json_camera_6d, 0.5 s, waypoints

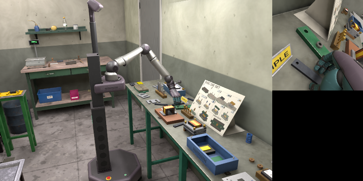R 374 118 1930, 8 94 35, 37 29 -88, 32, tips 15 23 125, 21 70 126, 4 70 125, -13 71 122, -27 73 109. Base. Camera 1625, -4 -94 -33
{"arm": {"position": [0.374, 0.118, 1.930], "rotation": [0.925, -0.197, 0.325, 0.372, 0.294, -0.881], "gripper": 0.032, "thumb": [0.015, 0.023, 0.125], "index": [0.021, 0.070, 0.126], "middle": [0.004, 0.070, 0.125], "ring": [-0.013, 0.071, 0.122], "little": [-0.027, 0.073, 0.109]}, "base": [0.000, 0.000, 0.000]}

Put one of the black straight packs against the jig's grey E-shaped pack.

{"arm": {"position": [0.374, 0.119, 1.931], "rotation": [0.925, -0.199, 0.324, 0.372, 0.295, -0.880], "gripper": 0.020, "thumb": [0.015, 0.029, 0.125], "index": [0.021, 0.063, 0.126], "middle": [0.004, 0.064, 0.126], "ring": [-0.013, 0.065, 0.122], "little": [-0.027, 0.067, 0.109]}, "base": [0.000, 0.000, 0.000]}
